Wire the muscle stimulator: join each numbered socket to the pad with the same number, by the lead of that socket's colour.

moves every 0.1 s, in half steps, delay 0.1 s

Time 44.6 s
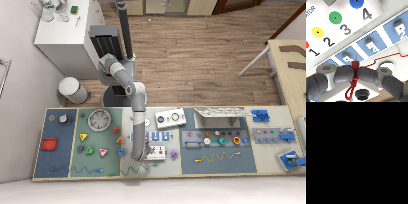C571 R503839280520593531424495565005t500483659i530595676m500511661r470595676e484743352

R535512534518524478500t500518488i500499501m500474482r500498501
R536518535518524478500t500518487m500473481r500499501
R539524535516524477500t500518488m500474482r500499501
R541532536514522476500t500515490i500498500m500478486r500498501
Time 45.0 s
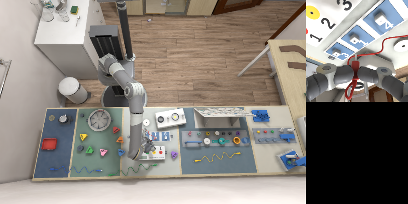C571 R512843288541583537437497577005t500483659i530594677m500511661r470594677e483742351

R536538535512522476500t500517488i500499500m500475483r500499500
R527544528510518482500t500518487m500473481
R519544518506512487500t500519486i500501500m500472479r500501499e507526493
R510542510t500518488m500474482
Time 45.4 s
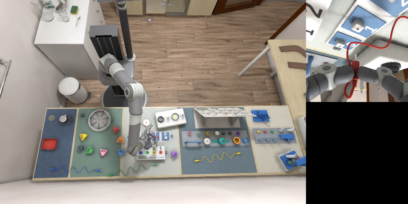C571 R520852295560572536449499586005t500483659i530594677m500511661r470593677e483746350

R505536506t500515490i500497501m500479486r500497501
R500520503t500511493i500495502m500484491r500495502
Rt500510493i500497501m500486492r500498501
R500498500i500501500r500501500
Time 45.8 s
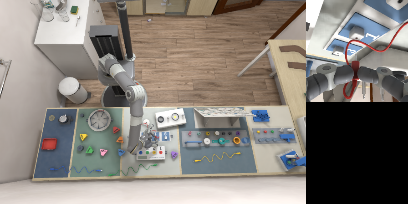C571 R520857295560571536450499586005t500483659i530591678m500511661r470590678e484749350

Ri500503499r500503499
hold
hold
R500510500
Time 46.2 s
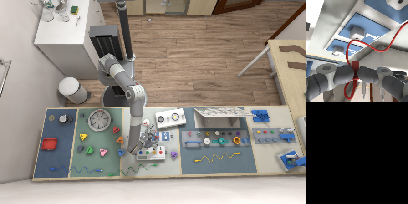C571 R520857296560572536450499586005t500483658i530593677m500511661r470593677e484749350

R500528500503502500500
R500536500504504501500
R499532502504504501500t500510494i500502499r500502499
R499522502
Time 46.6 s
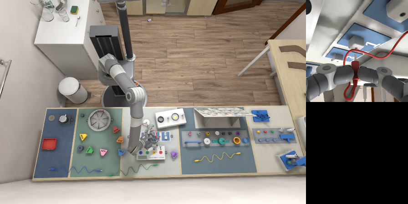C571 R521864296561571536451497587005t500483658i530593677m500511661r470593677e484753348

R500518500500502500500
R500512500
hold
Rt500511493m500483489
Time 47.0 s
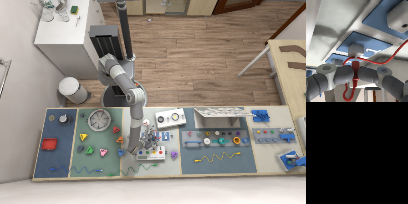C571 R521866296561571536452497588005t500483658i530595676m500511661r470594676e484755347

Rt500513492m500480487
Rt500515490m500477484
R500506500t500517488m500474481
R500512500t500519487m500471478
R500518500m500471479
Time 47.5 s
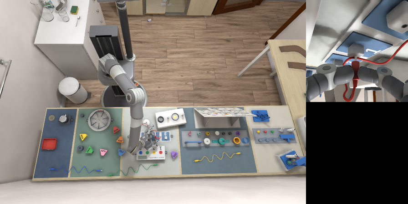C571 R521866296561571536452497588005t500483658i530595676m500511661r470594676e484755347

R500518500
R497516500
R499520502
hold
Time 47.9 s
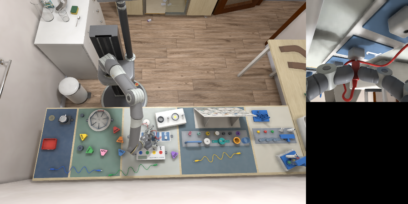C571 R520868295561571536452497588005t500483658i530595676m500511661r470594676e484757347

Rt500520487m500470478
hold
hold
Rt500519487
R500504500t500513492i500509496m500480486r500509496
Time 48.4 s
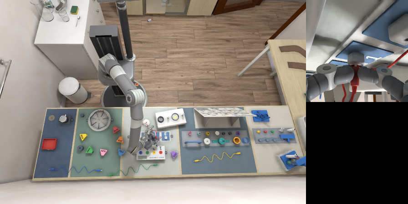C571 R520869296561571536452497588005t500483659i530595676m500511661r470594676e484757347

Rt500502497i500517491m500497495r500520489
Rt500495499i500521487m500508499r500522487
Rt500494499i500516489m500510499r500518488
Rt500493500i500514489m500510501r500512490
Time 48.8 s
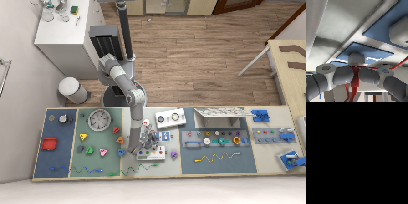C571 R521870295561571536452497588013t500480657i530615665m500517659r470618663e484758346

Rt500496501i500510492m500504501r500507494
Ri500506495r500505496
R500496500499500502500
R503480500494498508500r500502498
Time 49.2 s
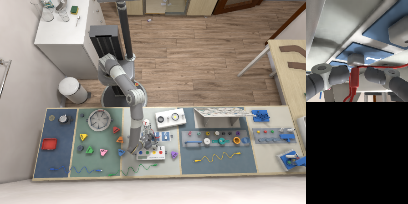C571 R520870296561571535452497588021t500477658i530624657m500521660r470623658e484757347

R504466501489496516500
R511464505485494519500t500501500r500502498
R515472506486494517500
R510484502
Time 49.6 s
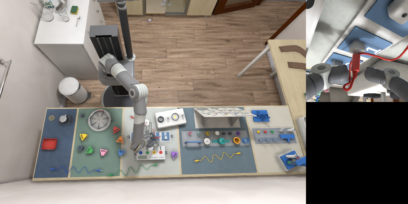C571 R522863296550581530449500586021t500477658i530625657m500521660r470622659e491749355

R502496501498500503500
hold
R500500500
Rt500505500m500495500r500502498
